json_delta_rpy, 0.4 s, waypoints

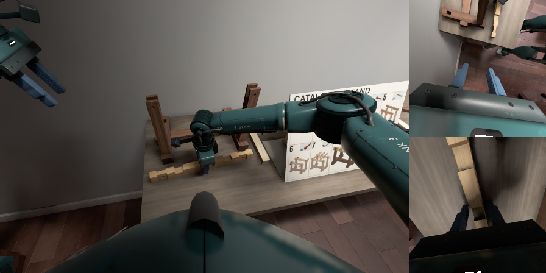R 443 4 822, 0 0 -100, 96 27 0, 43. L 441 346 1127, 5 -25 -97, -98 -19 0, 43. Base. Head 0 48. Camera 108 0 1350, 67 0 -74, 0 -100 0

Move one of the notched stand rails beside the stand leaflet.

{"right": {"position": {"x": -0.1, "y": 0.0, "z": -1.4}, "grip": 0.02}, "head": {"pan": -0.1, "tilt": -0.1}}
